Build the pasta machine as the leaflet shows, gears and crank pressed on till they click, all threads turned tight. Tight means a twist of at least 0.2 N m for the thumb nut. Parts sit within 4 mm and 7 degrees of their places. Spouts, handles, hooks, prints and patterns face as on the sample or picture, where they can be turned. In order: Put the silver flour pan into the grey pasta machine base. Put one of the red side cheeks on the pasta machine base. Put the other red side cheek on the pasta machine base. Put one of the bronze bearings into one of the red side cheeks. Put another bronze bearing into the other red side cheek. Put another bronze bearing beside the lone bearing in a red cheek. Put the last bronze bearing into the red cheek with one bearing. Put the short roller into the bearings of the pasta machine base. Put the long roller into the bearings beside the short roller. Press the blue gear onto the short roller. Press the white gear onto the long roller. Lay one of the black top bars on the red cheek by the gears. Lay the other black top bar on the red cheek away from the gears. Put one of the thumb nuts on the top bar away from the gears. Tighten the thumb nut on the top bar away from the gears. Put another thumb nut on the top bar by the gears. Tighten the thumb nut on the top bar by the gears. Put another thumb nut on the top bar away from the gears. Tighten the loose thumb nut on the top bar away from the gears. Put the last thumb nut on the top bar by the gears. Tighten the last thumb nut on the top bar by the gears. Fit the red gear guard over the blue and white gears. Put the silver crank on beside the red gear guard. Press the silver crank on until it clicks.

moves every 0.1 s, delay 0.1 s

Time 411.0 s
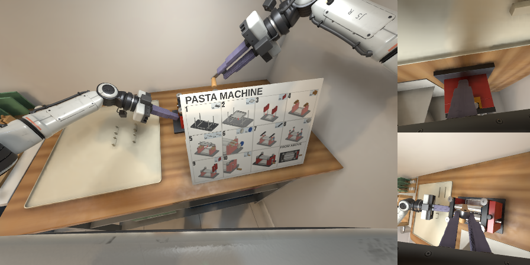C552 R522573368438578512579560515021e600535296 L478618359581557515482500598000e393566281

R508504500510487491500
R508504500508486492500
R508504500506484492500
R507504500505485493500
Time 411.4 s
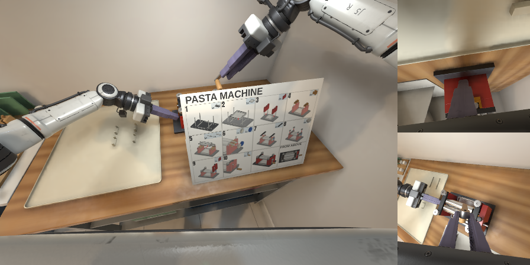C552 R525575368447584512580545539021e599533297 L478618359580557515482500598000e393566281

R504502500503491496500
hold
R500500499
R500500499500500500500
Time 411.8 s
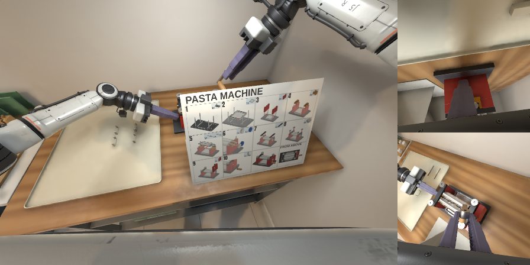C552 R528576368451587509576538552021e596532298 L478618359580557515482500598000e393566281

R501501500500499499500
R503502500501493497500
R506503499503486494500
R507504499503483493500
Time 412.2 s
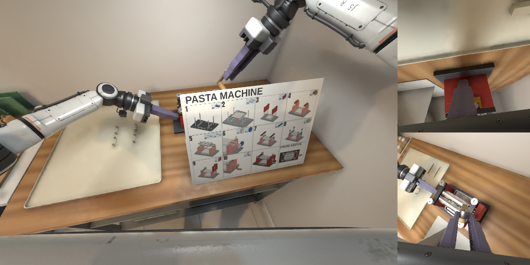C552 R528577368453588507575536556021e595532299 L478618359580557515482500598000e393566281

R508504499503483493500
R508504499503483493500
R508504500504482493500
R508504500504482493500
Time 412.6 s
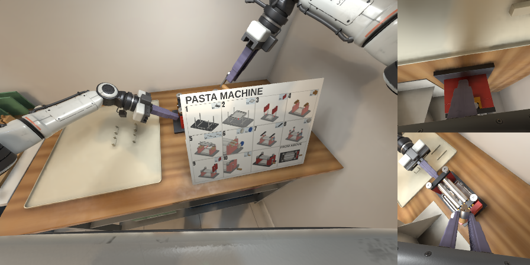C552 R531578368460592501563527573021e589530301 L478618359580557515482500598000e393566281

R508504500503483492500
R508504500503483492500
R508504500503483493500
R509504500504483493500
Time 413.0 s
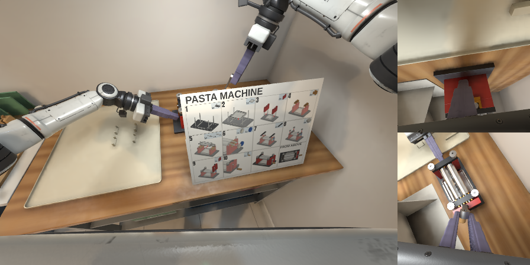C552 R535580368473596496540515590021e583529303 L478618359580557515482500598000e393566281

R509503500504483493500
R508503501503483493500
R508504501503483493500
R508504501503483493500
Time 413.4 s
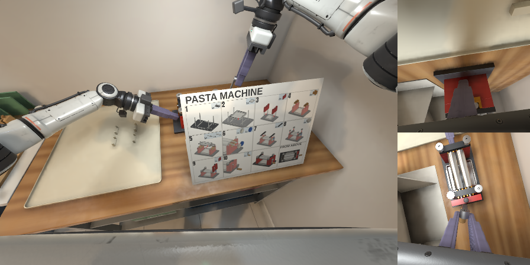C552 R539582368484599495516508598021e580528304 L478618359580557515482500598000e393566281

R508505501503483493500
R508512501503483493500
R507521501503485493500
R505535501502491496500
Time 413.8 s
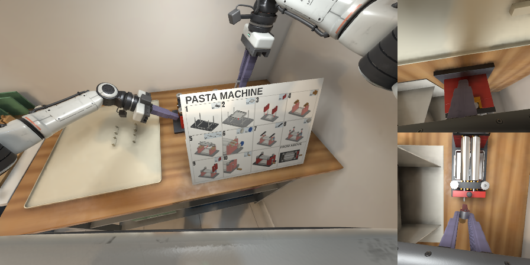C552 R542585368496600497490502599021e579528304 L478618359580557515482500598000e393566281

R502544500501496499500
R499541499
R497530499
R497521499
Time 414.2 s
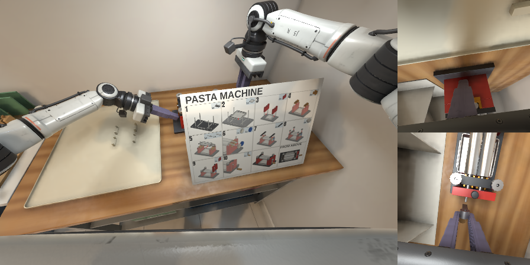C552 R543602368500600499481501598021e581535304 L478618359580557515482500598000e393566281

R497515500
R498509500
hold
hold
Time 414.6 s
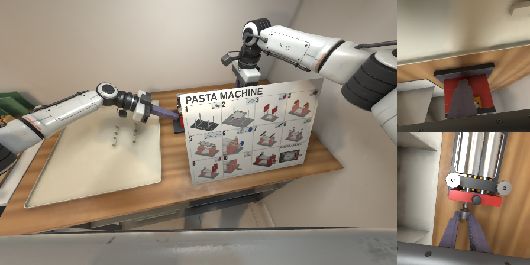C552 R542609368500600499481501598021e581539304 L478618359580557515482500598000e393566281

hold
hold
R497500499
R494501498500501500500
R492501498
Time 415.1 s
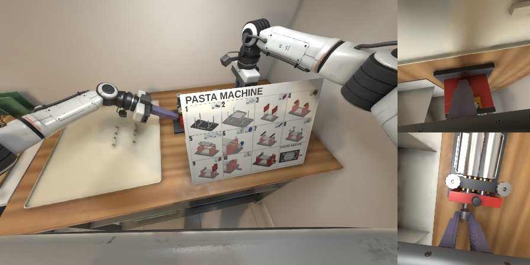C552 R542609368500600499481501598021e581539304 L478618359580557515482500598000e393566281

R491500498
R491500498
R492500498
hold
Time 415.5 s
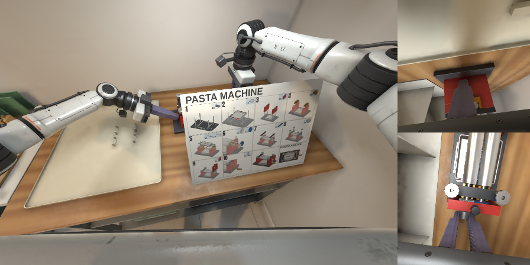C552 R538609367500600499482501598021e579539305 L478618359580557515482500598000e393566281

hold
R498499500
hold
R498499500500500501510
R499499500500500501509
R500500500
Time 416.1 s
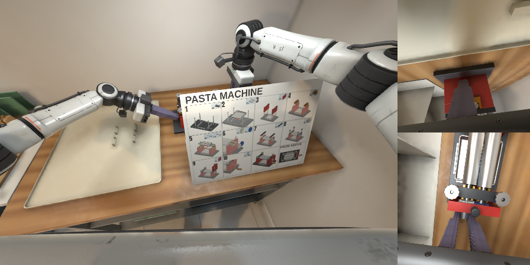C552 R538609367500600499482501598021e578539305 L478618359580557515482500598000e393566281

hold
R501500500
hold
hold
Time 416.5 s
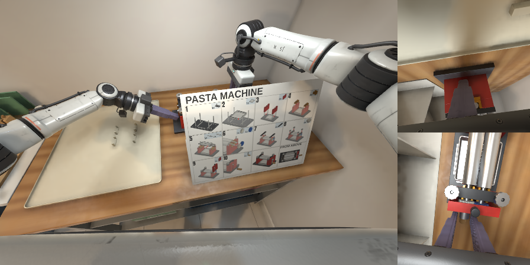C552 R538609367500600499482501598030e579539305 L478618359580557515482500598000e393566281

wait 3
R503498501
R506496501500500502500
R508495502
R507496502500500502500
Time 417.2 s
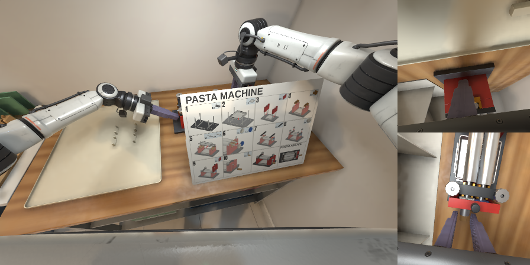C552 R539608367498600499482501598030e580539304 L478618359580557515482500598000e393566281

hold
R501499500
hold
R500500500
R500500500500500500483
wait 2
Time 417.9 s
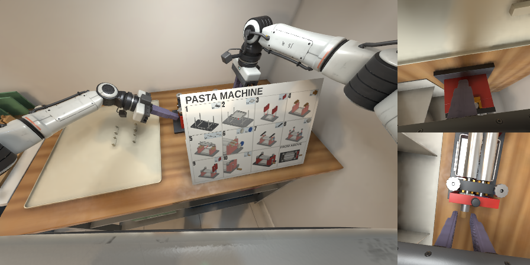C552 R541607368497600499482500598030e582538304 L478618359580557515482500598000e393566281

hold
hold
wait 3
R498501500 L502500500
R496501499 L504501500
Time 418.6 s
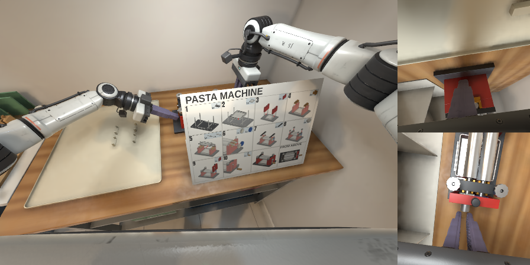C552 R541607368497600499482500598013e582538304 L478618359580557515482500598000e393566281

R492500498500499501500 L504500500
R489500498500499502500 L503500499
R485500497499499503500 L504499499500501499500
R481501496499498504500e495498501 L506499499e503502501
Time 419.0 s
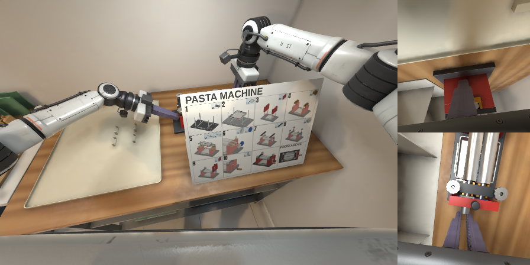C552 R539607367496600499482500598013e581539304 L479618359580558515481500598000e393566281

R477501495499497505500 L509499499e504501503
R473501494499497506500 L512499499500501498500
R470502494499497507500 L514497499
R468502493 L516497499
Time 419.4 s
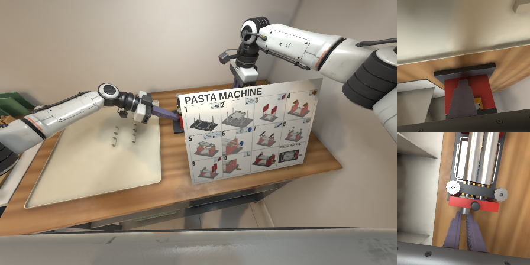C552 R539608367496600499481500598013e580538304 L478619359580558515482500598000e393566282

R467502493 L516497499500502497500
R468502493 L516497499500502497500
R474502494499497507500 L512497500500501498500
R480501496499498506500 L507497500
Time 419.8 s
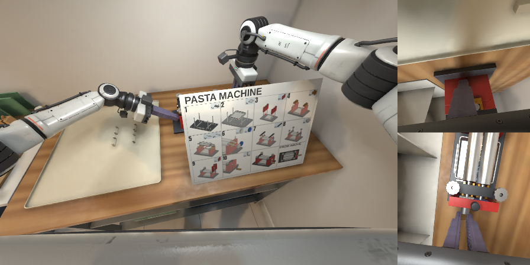C552 R538608368497600499482500598013e580538304 L478619358580558514482500598000e393566282

R486501497499499504500 L505499500
R492501498499499503500 L503500501500500499500
R496500499500499502500 L501499501
R499500500500500502500 L500499500
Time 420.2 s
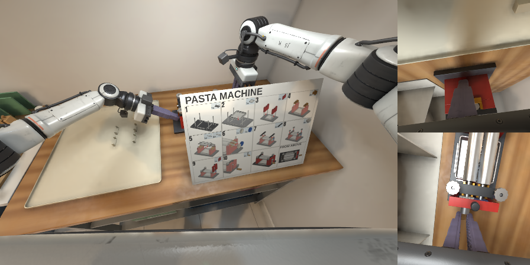C552 R539607367498600499482500598013e580538304 L479619359580558514482501598000e393566282

R501500500 L499500500
R502500500 L498500500
hold
R501500500
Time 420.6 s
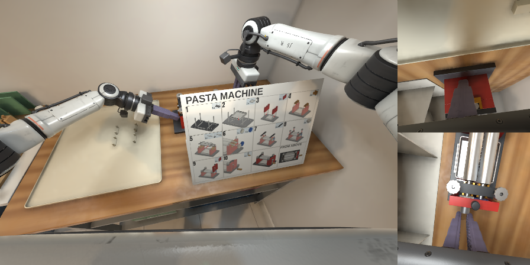C552 R540607367497600499482500598013e582538304 L479619359581557514482501598000e394566282

R500500501
hold
hold
R500500500500500500517
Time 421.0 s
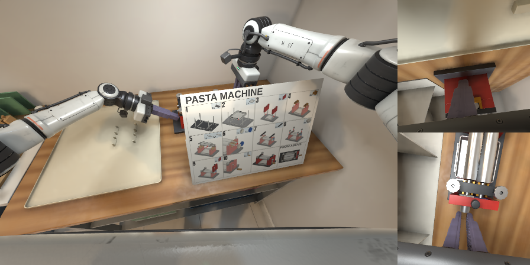C552 R540607368496600499482500598013e581538304 L479619359581557514482501598000e393566282

hold
hold
hold
hold
hold
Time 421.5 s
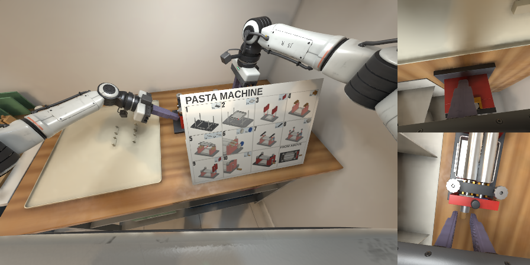C552 R540607368496600499482500598030e581538304 L478619359581557514482501598000e393566282

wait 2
R497501499
R494502499
R493502499
R495502499
R497501499
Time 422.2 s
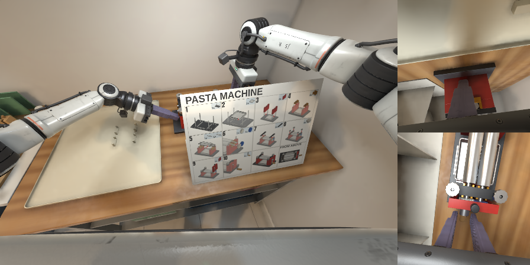C552 R538608367496600499482500598030e580538304 L478619359581557514482501598000e393566282

hold
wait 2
R500500500500500500470
hold
hold
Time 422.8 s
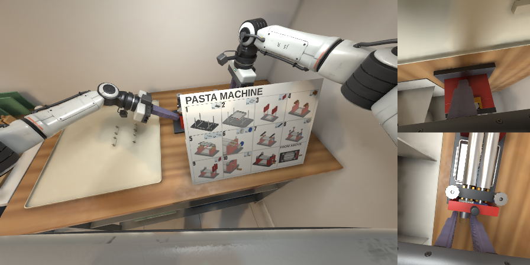C552 R537608367496600499482500598030e580538304 L478619359581557514482501598000e393566282

hold
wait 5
R501500500
R502500501
R503500501
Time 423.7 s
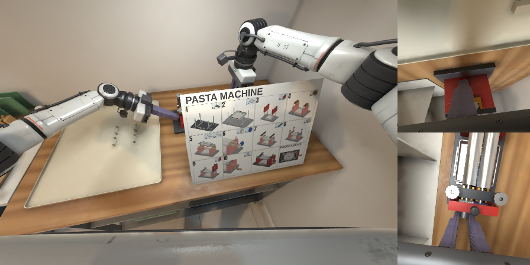C552 R537608367496600499482500598021e580538304 L478619359581557514482501598000e393566282

hold
hold
R501500500500500499512
hold
